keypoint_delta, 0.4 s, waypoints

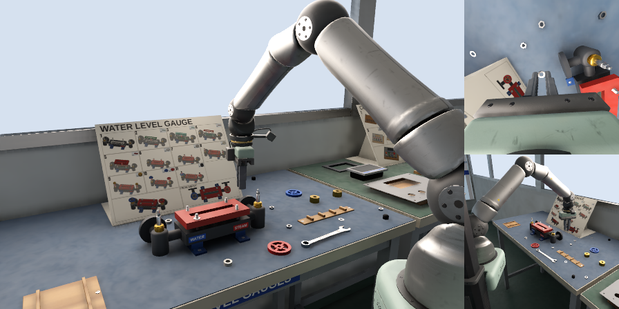R 26 326 950, 0 100 1, 20 1 -98, 14. Camera 1262, 0 24 97, 100 0 0

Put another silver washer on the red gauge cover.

R465464407503501494499500504
